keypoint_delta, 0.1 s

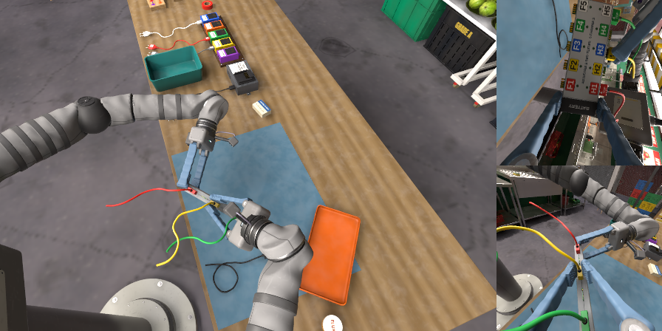R -101 661 279, -66 47 58, 48 -33 81, 9. L -184 718 363, -25 32 -92, -16 -95 -29, 69. Camera 871, -2 86 51, 100 2 0

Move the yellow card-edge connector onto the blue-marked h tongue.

R505515504499492506491498492 L500499500501508503499490496
